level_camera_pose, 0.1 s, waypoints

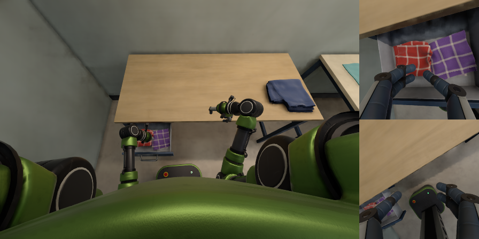R 227 674 340, -1 98 20, 90 10 -42, 70, tips 0 -44 145, 12 42 146, -12 43 147. L -234 860 269, -18 94 28, 95 24 -21, 15, tips 0 17 145, 12 -15 146, -12 -15 147. Base. Camera 1706, 0 91 42, 100 0 0
R557669335499598520590510458070t500500500i500500500m500500500 L442715317482594528595524479015t500500500i500500500m500500500 B500500500

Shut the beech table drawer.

R557669335498598520590510458070t500501500 L442712310482592536587532462030t500508500i500492500m500492500
